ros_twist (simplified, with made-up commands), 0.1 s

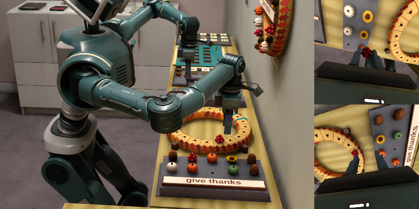R 484 -179 132, 0 0 -100, 0 -100 0, 46. L 352 247 139, 0 1 -100, 1 -100 -1, 30. Base. Camera 359 -1385 769, -7 90 -43, 100 8 0

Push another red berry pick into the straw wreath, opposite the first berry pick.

right_twist: {linear: {x: 0.038, y: -0.127, z: -0.028}, angular: {x: 0.00, y: 0.00, z: 0.00}}
right_gripper: {position: 0.046}
left_twist: {linear: {x: 0.093, y: -0.204, z: -0.003}, angular: {x: 0.00, y: 0.00, z: 0.00}}
left_gripper: {position: 0.000}
cmd_vel: {linear: {x: 0.000, y: 0.000}, angular: {z: 0.00}}
